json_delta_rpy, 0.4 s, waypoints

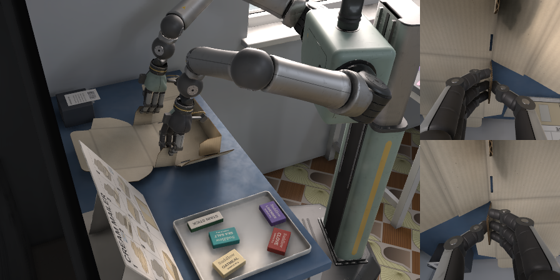R 653 -158 871, 28 9 -96, -31 95 -1, 0, tips 0 -9 144, 23 6 145, 0 5 146, -23 5 146. L 584 76 872, 28 9 -96, -31 95 0, 0, tips 0 8 144, 23 -6 145, 0 -7 146, -23 -7 146. Base. Camera 599 1220 1820, -9 -78 -62, -99 11 1

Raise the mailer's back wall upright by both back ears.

{"right": {"position": {"x": -20.6, "y": -6.2, "z": -8.6}, "rotation": {"roll": 5.4, "pitch": -14.7, "yaw": -0.8}, "thumb": {"thumb_x": 0.0, "thumb_y": 28.6, "thumb_z": -17.8}, "index": {"index_x": 0.0, "index_y": -12.1, "index_z": -5.1}, "middle": {"middle_x": 0.0, "middle_y": -18.9, "middle_z": -9.9}, "ring": {"ring_x": 0.0, "ring_y": -15.5, "ring_z": -7.7}}, "left": {"position": {"x": -19.7, "y": -5.4, "z": -7.2}, "rotation": {"roll": 5.0, "pitch": -14.7, "yaw": -0.6}, "thumb": {"thumb_x": 0.0, "thumb_y": -26.3, "thumb_z": -17.5}, "index": {"index_x": 0.0, "index_y": 13.8, "index_z": -6.2}, "middle": {"middle_x": 0.0, "middle_y": 14.0, "middle_z": -6.5}, "ring": {"ring_x": 0.0, "ring_y": 17.9, "ring_z": -9.0}}, "base": {"forward": 0.1, "left": 0.1, "turn_left": 0.0}}
